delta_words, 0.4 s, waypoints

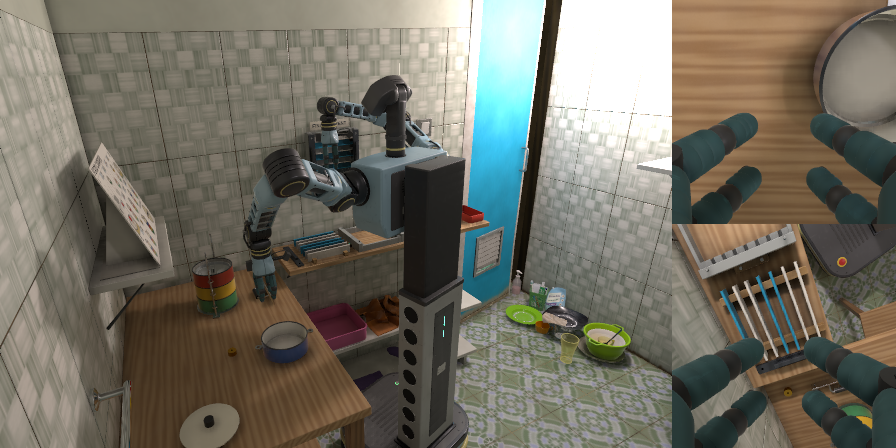R -37 367 1574, 0 100 -1, 8 -1 -100, 22, tips 19 -19 131, 19 19 131, -19 19 131, -19 -19 131. L -253 667 1120, 0 100 1, 37 1 -93, 30, tips 19 23 131, 19 -23 131, -19 -22 131, -19 22 131. Base. Camera 817, -2 37 93, 100 5 0

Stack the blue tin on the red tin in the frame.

R right 0 open 1t500499500i500500500m500499500r500500500 L right 60 down 32 near 88 tipnear 1 ccw 4 close 1t500500500i500500500m500500500r500500500 B500500500
